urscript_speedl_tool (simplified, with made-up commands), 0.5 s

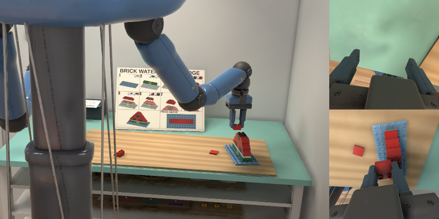R 318 627 1759, 0 100 0, 98 0 17, 30. L -481 654 1750, 0 100 0, 100 0 4, 94. Base. Camera 767, 1 31 95, 100 -4 0

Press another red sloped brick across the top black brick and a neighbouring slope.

right: speedl(in_tool([-0.010, 0.044, 0.008, 0.01, 0.00, 0.09]), a=5)
right: rq_move(254)
left: speedl(in_tool([0.000, 0.000, 0.000, 0.00, 0.00, 0.00]), a=5)
left: rq_move(0)
set_base([0.000, 0.000, 0.000])
